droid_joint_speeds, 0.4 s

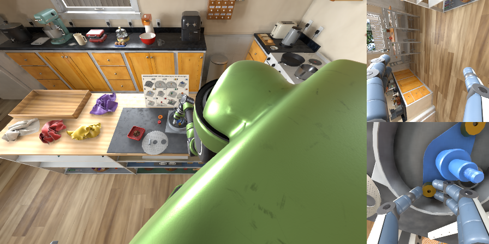R joints 46 13 80 38 -108 73, 431 -492 73, 0 0 -100, -37 -93 0, 17, tips 0 -17 146, 12 17 147, -12 17 147. L joints 30 -17 140 0 -107 0, 408 408 267, 71 41 -57, -49 -28 -82, 126, tips 0 75 145, 12 -74 147, -12 -74 147. Torso joints 768. Base. Head -54 56. Camera 75 -59 922, 33 -45 -83, -81 -59 0

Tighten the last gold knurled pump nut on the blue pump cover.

[0.03, -0.21, 0.27, 0.08, 0.63, 0.85, 0.99, 0.000, 0.008, -0.002, 0.000, -0.007, 0.000, 0.000, -0.007, -0.002, 0.00, 0.00, 0.00, 0.00, 0.00, 0.00, 0.00, 0.000, 0.000, 0.000, 0.000, 0.000, 0.000, 0.000, 0.000, 0.000, 0.000, 0.000, 0.000, 0.000, 0.00, 0.00]
